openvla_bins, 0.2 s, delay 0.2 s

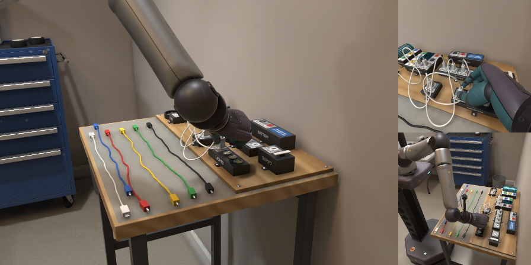R 55 16 872, -18 52 83, 92 -21 34, 3, tips 17 35 125, 15 61 127, 7 45 63, -10 44 56, -22 42 51. Base. Camera 1190, -2 -94 -34

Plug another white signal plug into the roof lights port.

128 128 128 128 128 128 29 127 129 129 127 126 128 128 127 130 128 128 130 127 128 131 128 128 128
